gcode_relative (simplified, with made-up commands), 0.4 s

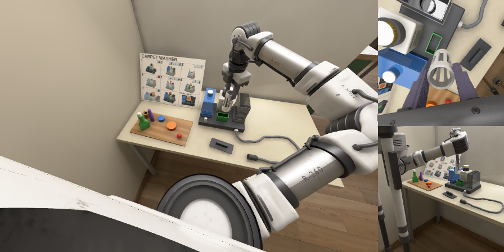R 736 -27 1014, 6 -6 -100, -75 -66 -1, 38. Base. Camera 241 21 1380, 58 17 -80, 28 -96 0

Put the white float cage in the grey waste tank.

G91 G1 X51.6 Y-53.4 Z30.7 A0.3 B0.3 C-15.8 S34.6
